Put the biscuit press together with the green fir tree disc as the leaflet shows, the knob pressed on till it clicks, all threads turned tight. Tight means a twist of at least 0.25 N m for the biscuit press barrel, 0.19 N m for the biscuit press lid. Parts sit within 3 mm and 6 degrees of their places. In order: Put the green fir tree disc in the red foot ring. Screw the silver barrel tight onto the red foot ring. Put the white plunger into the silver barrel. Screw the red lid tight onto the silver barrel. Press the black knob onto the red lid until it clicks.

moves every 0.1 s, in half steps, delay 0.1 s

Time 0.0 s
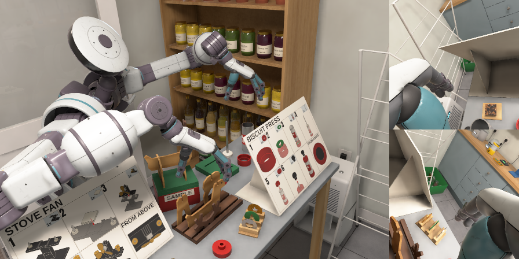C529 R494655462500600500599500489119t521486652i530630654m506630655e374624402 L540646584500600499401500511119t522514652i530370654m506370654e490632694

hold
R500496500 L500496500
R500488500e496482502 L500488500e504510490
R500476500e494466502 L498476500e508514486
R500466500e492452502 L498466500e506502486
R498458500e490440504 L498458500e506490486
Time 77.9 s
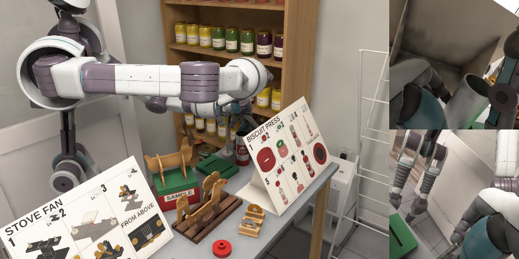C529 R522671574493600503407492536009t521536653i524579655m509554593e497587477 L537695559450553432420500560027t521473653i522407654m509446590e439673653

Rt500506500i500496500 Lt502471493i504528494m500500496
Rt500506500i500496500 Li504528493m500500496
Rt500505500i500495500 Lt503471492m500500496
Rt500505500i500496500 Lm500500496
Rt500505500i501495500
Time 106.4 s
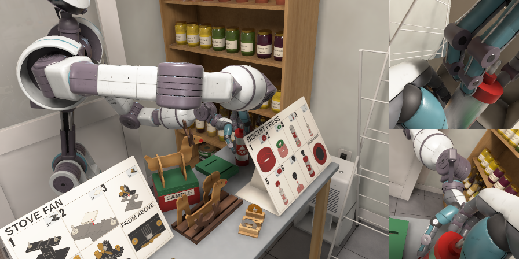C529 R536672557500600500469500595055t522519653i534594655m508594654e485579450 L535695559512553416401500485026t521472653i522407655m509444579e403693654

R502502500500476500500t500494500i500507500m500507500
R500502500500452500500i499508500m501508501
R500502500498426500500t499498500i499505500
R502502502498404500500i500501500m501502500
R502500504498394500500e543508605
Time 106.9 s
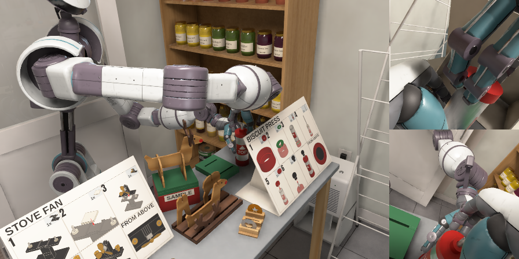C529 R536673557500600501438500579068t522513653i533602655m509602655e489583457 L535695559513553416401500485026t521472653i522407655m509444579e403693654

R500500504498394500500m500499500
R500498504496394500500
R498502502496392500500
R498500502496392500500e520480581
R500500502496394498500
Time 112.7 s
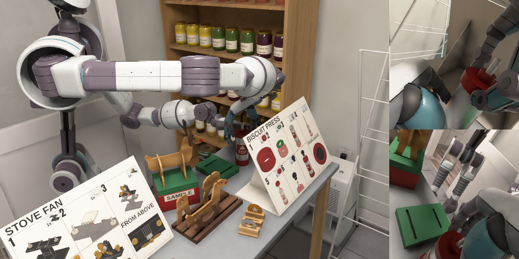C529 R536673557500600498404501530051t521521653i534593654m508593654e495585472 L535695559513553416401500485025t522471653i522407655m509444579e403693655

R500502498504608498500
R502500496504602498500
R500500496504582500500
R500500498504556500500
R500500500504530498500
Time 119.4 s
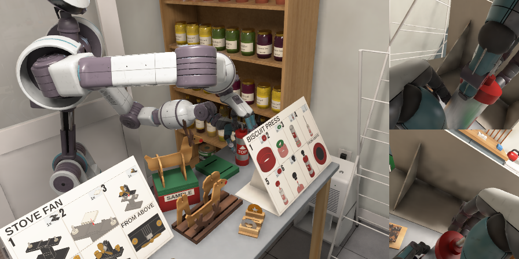C529 R536674557500600502543502410050t521522653i534593654m509592654e497578479 L535695559512553416401500485026t522471653i521407655m509444579e403693654

R502502500496606502500e519482583
R504500500496606500500e512482570
R504500500498608500500
R502500498498608502500e505530518
R502502498500608502500
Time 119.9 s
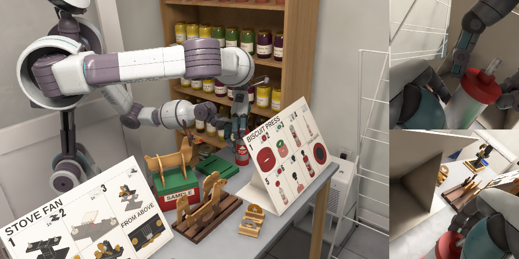C529 R536674557501600500455501411050t521522653i534593654m509592654e500576492 L535695559512553416401500485026t522472653i522407655m509444579e403693654

R502502498500608502500
R502502498500608502500e495528464
R502502500500606500500
R502502500502606500500
R502502498502608500500
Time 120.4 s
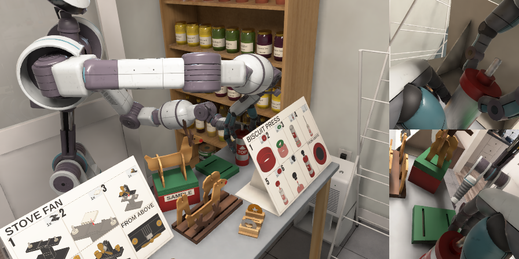C529 R536674558500600499400500499050t521522653i534593654m509593654e498585482 L535695559512553416401500485026t521472653i522407655m509444579e403693655

R502500496502608500500
R502500496504608500500
R502500496504608498500
R502500498502604498500
R500500498504582498500
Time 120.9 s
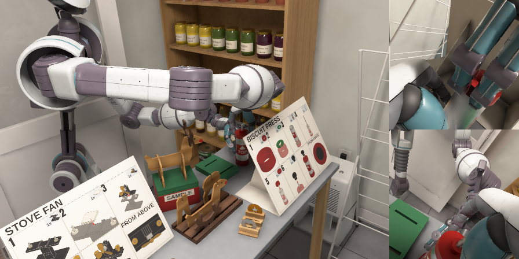C529 R536674557500600498438501578050t521522653i534593654m509593654e491585461 L535695559512553416401500485026t521472653i522407655m509444579e403693655

R500500498504556498500
R502500500504530498500
R502500500
R500500500500502500500
hold
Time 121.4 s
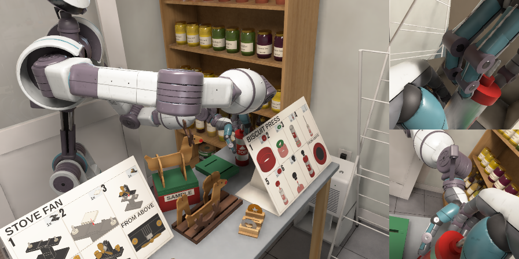C529 R536674557500600500469500595050t521522653i534593654m509593654e485583450 L535695559512553416401500485026t521472653i522407655m509444579e403693654

hold
Rt502523496i499489498m500489497
Rt501508499i500496499m500496499
Rt500499500i500501500m500501500
hold
R500500500500498500500t500499500
R500500500500494500500i500501500m500501500
R500500500500476500500t500497500i500503500m500503500
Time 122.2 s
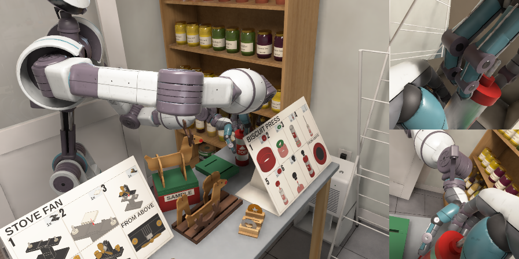C529 R536674557500600500467500594055t522519653i534595654m509595654e485583450 L535695559513553416401500485026t521472653i522407655m509444579e403693654

R502500500500452500500t500494500i499507500m500507500
R502502500500426500500i499507500m500508500
R502502502498406500500t500497500i500503500m500505500
R502502502498396500500m500501500
R500500502496392500500e541496607
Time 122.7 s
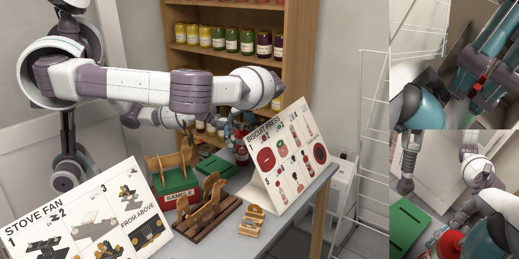C529 R536674557501600502413500549067t521514653i534602654m509602654e493588467 L535695559513553416401500485026t521472653i522407654m509444579e403693654

R500500502496392500500
R500496502496394500500
R500500500496394500500
R500500500496392498500e514474568
R500498502496392498500
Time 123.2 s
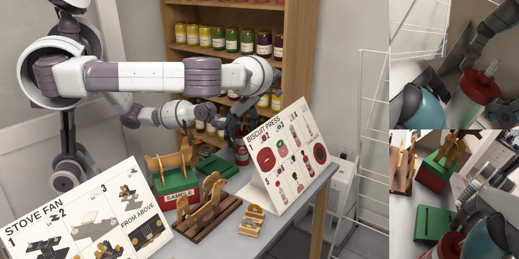C529 R536675557500600502412501453067t521514653i534601654m509602654e499585488 L535695559513553416401500485026t521472653i522407654m509444579e403693654

R500496502496394498500e505440546
R500500500496394498500e503432532
R500496500498394498500
R498500498498394498500e494452490
R500498498500394498500
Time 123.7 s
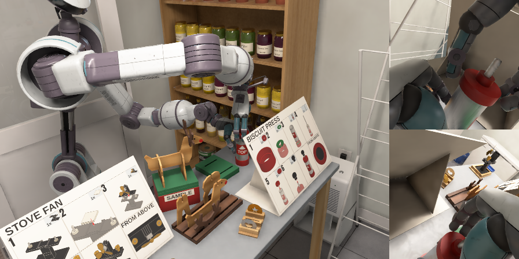C529 R536674557499600501482500402067t521514653i534601654m509602654e500574493 L535695559513553416401500485026t521472653i522407654m509444579e403693654

R500498498500392498500e487470452
R500500500500392498500
R498500500502394498500
R498496500502394498500
R498498500502394498500e465468413
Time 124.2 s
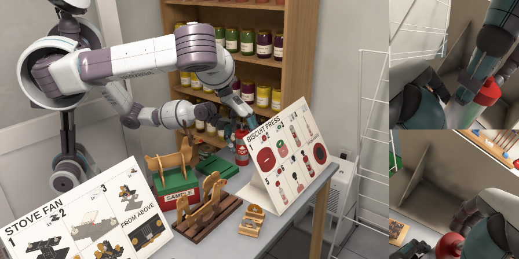C529 R536674557499600499580500440067t521514653i534601654m509602654e495563477 L535695559513553416401500485026t521472653i522407654m509444579e403693655

R498498500504392500500
R498498500504392500500e455482401
R496500498504398500500
R496498498504418500500e461514417
R500498498506444500500e470536429
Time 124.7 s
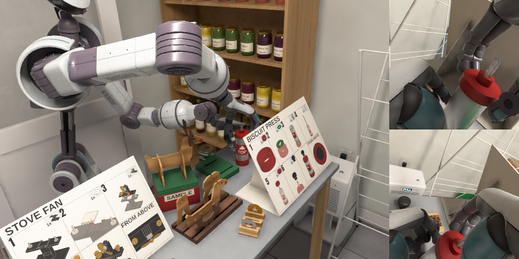C529 R536674557500600498596500528067t521514653i534601654m509602654e485559455 L535695559513553416401500485026t521472653i522407654m509444579e403693654

R502500500506472500500
R502500500504490500500e491514480
R500498502
hold
Rt500502500i500498500m500498500
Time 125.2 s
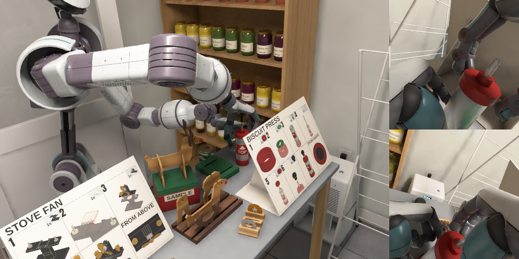C529 R536674557500600500592500540067t521514653i534601654m509602654e482563450 L535695559513553416401500485026t521472653i522407654m509444579e403693654

Rt500506500i500495500m500495500
hold
Rt500505500i500495500m500495500
Rt500504500i500495500m500495500
Rt500499500i500495500m500495500
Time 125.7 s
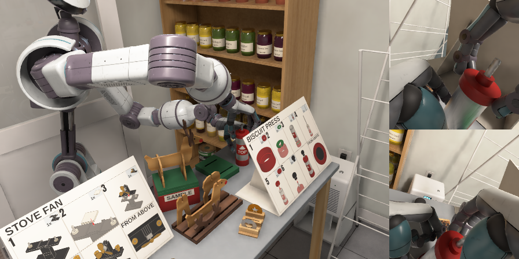C529 R536674557500600500592500540055t521519653i534595655m509595654e482563449 L535695559513553416401500485026t521472653i522407654m509444579e403693654

Ri499500500m500495500
Rt500505500i499498500m500498500
Rt501518498i499493499m500494498
Rt502528495i499487498m500490497
R500500500500504500500t502530494i499485498m500487496
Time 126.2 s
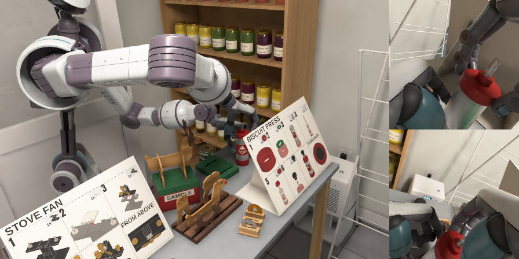C529 R536674557500600500592500540052t521521653i534594655m509593655e482563449 L535695559513553416401500485026t521472653i522407654m509444579e403693654

R500500500500524500500t502531493i499484497m500485496e506532498
R500500500500548500500i498484497e514544508
R500500500498574500500t503530493
R502500502498596500500
R502500504498604500500e547518593
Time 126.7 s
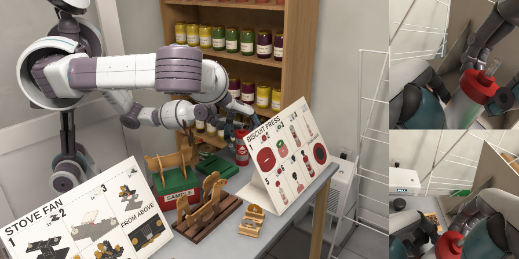C529 R536674557500600501600500498050t521522653i534593655m509592654e485570452 L535695559512553416401500485026t521472653i522407654m509444579e403693654

R502500504496606500500
R500500502496606500500e541518601
R500502502496606500500e535514599
R502500502496606500500
R502502502496606502500t505531493e522516581
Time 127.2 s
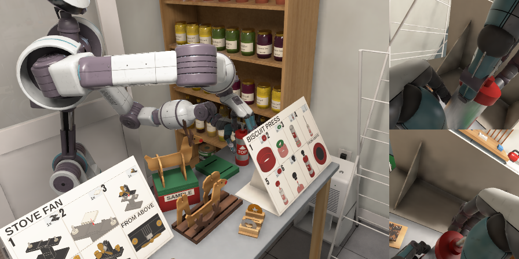C529 R536674557500600502553501415050t520521653i534593655m509592654e496575476 L535695559512553416401500485026t522472653i522407654m509444579e403693654

R502502500496606502500e518492577
R502500500496606500500e512484568
R502500500498606500500e507496548
R504500500500608502500
R502502498500608502500
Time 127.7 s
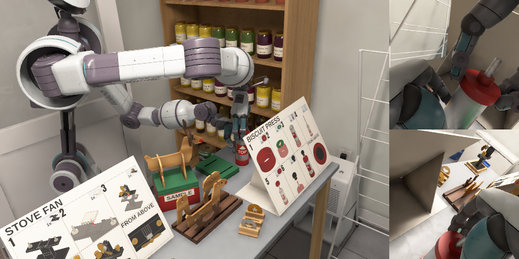C529 R536674557501600500457501410050t521521653i534593655m509592654e500576492 L535695559512553416401500485026t522472653i522407654m509444579e403693654

R502502498500606502500e499530482
R502500500500606500500
R502502500500606500500
R504502498502606500500
R504502498504606500500
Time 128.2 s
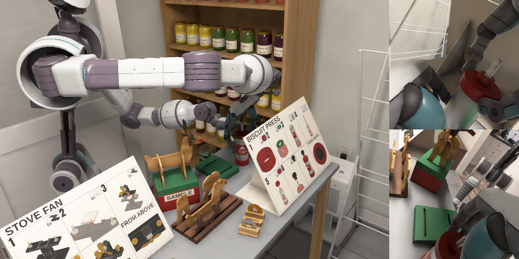C529 R536675558501600499400500497050t521522653i534593655m509592654e498585483 L535695559512553416401500485026t522472653i522407654m509444579e403693654

R502502496504608500500
R502500496504604500500
R502500498504582500500
R502500498502556498500
R502500500502530498500
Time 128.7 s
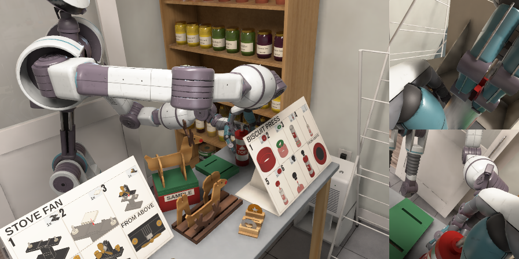C529 R536675557499600499428500570050t519522653i534593655m509593654e491586462 L535695559512553416401500486026t521472653i522407655m509444579e403693655

Rt508530493
hold
hold
R502500500500520498500
R502500500500536498500
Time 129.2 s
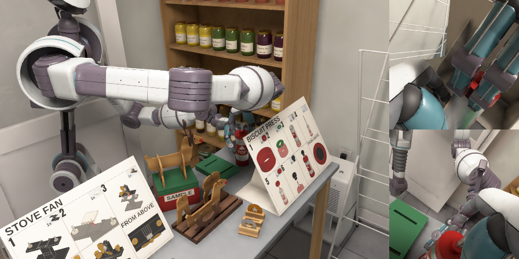C529 R536675557500600500435500576050t520522653i534593655m509593655e490586459 L535695559512553416401500486026t520472653i522407655m509444579e403693655

R502500498500528500500
hold
R502500500
hold
Rt506523496i498488498m499488497
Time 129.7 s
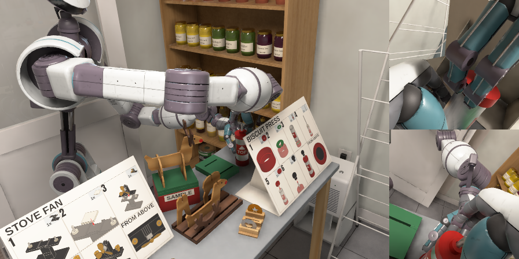C529 R536675557499600500444500583050t520522653i534593655m509593655e489585456 L535695559511553416401500486026t520472653i522407655m509444579e403693655

Rt502508499i499496499m500496499 Lt505472493
R502500498500504498500t500499500i500501500m500501500
hold
Rt501499500i500501500
Rt501499500m500499500
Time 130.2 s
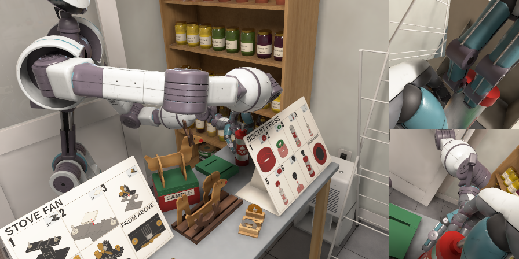C529 R536675557500600500445500583054t519520653i535595655m510595655e488585456 L535695559512553416401500486026t522472653i522407654m509444579e403693655

R500496500500502500500t501497500i500503500m500502500
R500480500t502494500i499506500m500506500
R502458502t502493500i499509500m499509499
R502430504500498500500t501496500i499506500m499506499
R504418508500490500500i500502500m500502500
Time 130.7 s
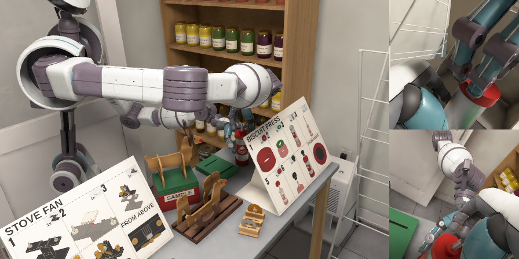C529 R536666557500600500445500583069t521513653i534603655m509603654e488581455 L535695559513553416401500485026t522472653i522408654m509444579e403693655

R515438528500468500500i500499500m500499500
R528472549500444502500
R536496563498432502500
R538502565498428500500
R534500563498428500500e539504649
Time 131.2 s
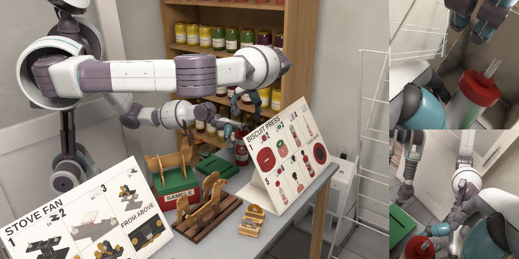C529 R544657569500600501412499547068t521513653i534602655m509603654e497581479 L535695559513553416401500485026t522472653i522408654m509444579e403693654

R532502561496430498500
R532500561496430498500
R532502561498428498500
R532506561498428498500
R530510555496428498500
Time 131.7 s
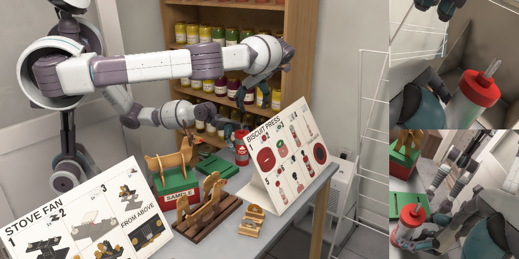C529 R551657583499600502401499489068t521513653i534602655m509603654e502583511 L535695559513553416401500485026t522472653i522408654m509444579e403693654

R526518549496428496500
R521524541498428496500
R515532532498428498500e484518569
R513542526498430498500e489528540
R509552518498430496500e496536512
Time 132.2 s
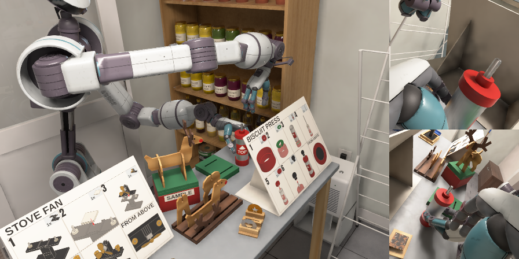C529 R558664595499600501433500426068t521513653i534602655m509603654e497589542 L535695559513553416401500485026t522472653i522408654m509444579e403693654

R504560512498428496500e502530490
R504562506500428498500e503508480 Lt502471492i504529493
R500570502500428498500
R498572500500430498500
R498574500500436498500
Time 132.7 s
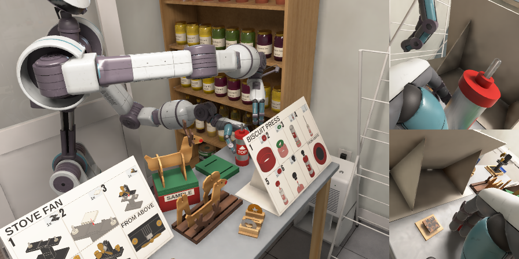C529 R559681596500600500494500400068t521513653i534602655m509603654e498592537 L535695559513553416401500485026t521472653i522408654m509444579e403693654

R498570500500456500500
R498560500500478500500
R498536500
R500512500502498498500
hold
